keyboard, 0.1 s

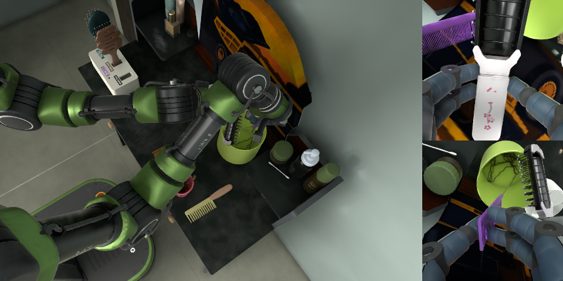R 187 760 369, 8 98 19, -95 2 31, 0, tips 0 -12 147, 12 2 145, -12 0 143. L 129 794 436, 85 48 23, -51 62 59, 24, tips 0 21 145, 12 -20 146, -12 -21 146. Base. Camera 1030, 7 92 38, 100 -8 0

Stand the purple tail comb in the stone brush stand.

R> r6 L> a4 f2 w11 k3 l3 x15
